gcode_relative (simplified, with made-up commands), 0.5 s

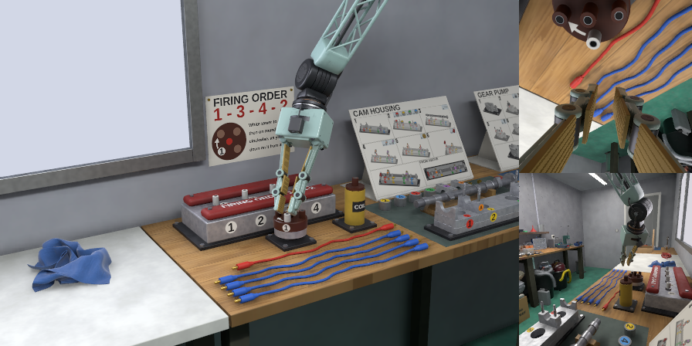R 616 -600 138, 47 31 -83, -54 84 1, 24. Camera 1348 615 653, -46 -84 -29, -87 48 -3

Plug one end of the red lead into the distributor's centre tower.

G91 G1 X77.4 Y8.3 Z-31.2 A2.4 B-4.3 C-20.1 S24.0
